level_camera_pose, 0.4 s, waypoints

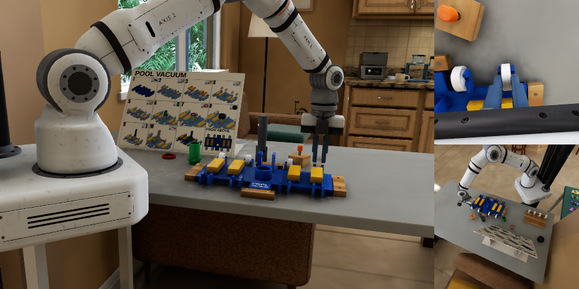R 292 294 1042, 0 100 0, 97 0 -25, 13. Base. Camera 1169, 1 24 97, 100 -2 0
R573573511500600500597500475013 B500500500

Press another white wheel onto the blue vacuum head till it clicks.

R573578511500600500597500475000
